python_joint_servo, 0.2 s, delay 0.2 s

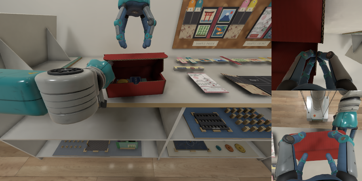R joints 91 14 -66 58 99 -103 16, 464 1 1000, -27 -1 -96, 66 73 -20, 79, tips 0 -46 124, 46 0 123, 0 47 123, -46 0 123. L joints 48 31 -80 118 -25 -96 49, 478 107 910, 97 4 -26, -22 68 -70, 2, tips 0 7 123, 8 0 123, 0 -8 123, -7 0 122. Torso joints 451. Base. Head 0 38. Camera 163 0 1056, 79 0 -62, 0 -100 0
right.servo_j([1.585, 0.251, -1.158, 1.011, 1.730, -1.798, 0.282])
right.gripper.move(0.079)
right.move_thumb(0.000, -0.046, 0.124)
right.move_index(0.046, 0.000, 0.123)
right.move_middle(0.000, 0.047, 0.123)
right.move_ring(-0.046, 0.000, 0.123)
left.servo_j([0.836, 0.545, -1.391, 2.053, -0.440, -1.679, 0.862])
left.gripper.move(0.002)
left.move_thumb(0.000, 0.007, 0.123)
left.move_index(0.008, 0.000, 0.123)
left.move_middle(0.000, -0.008, 0.123)
left.move_ring(-0.007, 0.000, 0.122)
torso.move(0.451)
base.move(0.000, 0.000, 0.000)
head.move(-0.001, 0.664)

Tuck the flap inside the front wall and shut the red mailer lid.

right.servo_j([1.620, 0.091, -1.169, 0.768, 1.694, -1.772, 0.194])
left.servo_j([0.834, 0.548, -1.392, 2.047, -0.441, -1.672, 0.867])
left.gripper.move(0.000)
left.move_thumb(-0.001, -0.009, 0.111)
left.move_index(-0.011, -0.005, 0.110)
left.move_middle(-0.006, 0.011, 0.111)
left.move_ring(0.010, -0.004, 0.112)
